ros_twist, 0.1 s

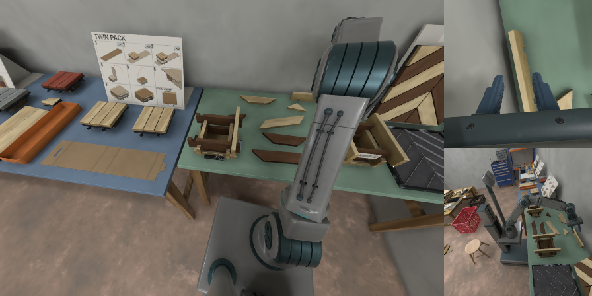R 709 -142 943, 37 -30 -88, -92 1 -39, 38. Base. Camera -8 167 1320, 54 14 -83, 25 -97 0

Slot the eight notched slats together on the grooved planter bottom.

twist: {linear: {x: 0.054, y: -0.093, z: -0.121}, angular: {x: -0.14, y: -0.08, z: 0.28}}
gripper: {position: 0.038}
cmd_vel: {linear: {x: 0.000, y: 0.000}, angular: {z: 0.00}}
